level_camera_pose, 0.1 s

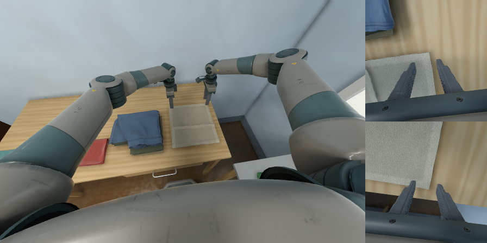R 173 675 611, 1 100 -5, -13 5 99, 49. L -81 674 579, 0 100 -5, -13 5 99, 49. Base. Head -9 57. Camera 1523, 0 84 54, 100 0 0
R543669403501600495487505599049 L480668395500600495487505599049 B500500500 E500500

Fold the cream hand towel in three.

R544674402500600496487504599049 L479674395500600496487504599049
